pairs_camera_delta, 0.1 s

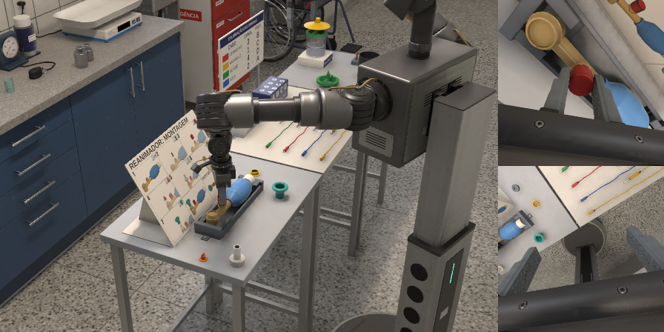R 186 -510 2288, 0 86 51, 72 -36 60, 110. L -88 104 2128, 0 86 51, -17 -50 85, 28. Camera 1265, 0 -86 -51

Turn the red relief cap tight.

R: position x=+0 y=+0 z=+0 rotation rx=+0.0 ry=+0.1 rz=+0.1 | L: position x=+0 y=+0 z=+0 grip=+11
